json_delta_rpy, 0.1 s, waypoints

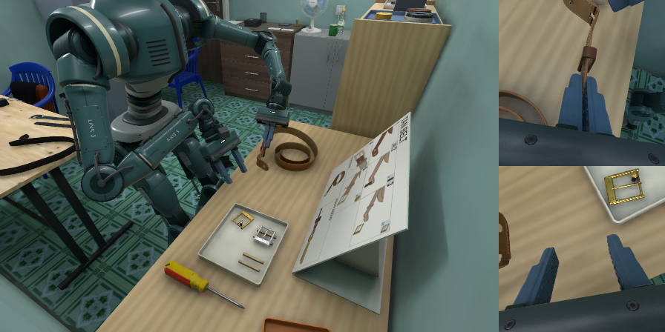R 397 -153 84, 54 -14 -83, -34 -94 -6, 53. L 433 17 95, 3 -76 -65, -100 -5 1, 3. Base. Camera 650 -655 568, -30 72 -63, 92 38 -1

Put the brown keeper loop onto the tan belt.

{"right": {"position": {"x": 6.4, "y": -8.3, "z": -0.9}, "rotation": {"roll": -1.6, "pitch": 2.8, "yaw": -6.2}}, "left": {"position": {"x": -0.1, "y": -0.2, "z": 0.4}, "rotation": {"roll": -0.2, "pitch": 0.0, "yaw": -0.1}, "grip": 0.00}, "base": {"forward": 0.1, "left": 0.4, "turn_left": 0.0}}
